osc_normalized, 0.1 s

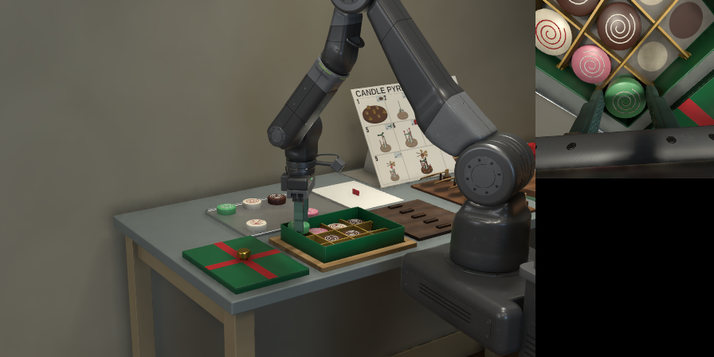R 502 172 57, 0 0 -100, -79 61 0, 50. Base. Camera -1036 982 685, 87 -41 -29, -43 -90 -1

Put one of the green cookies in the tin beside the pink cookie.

[0.000, -0.001, -0.034, 0.000, 0.000, 0.000, 0.14, 0.000, 0.000, 0.000]
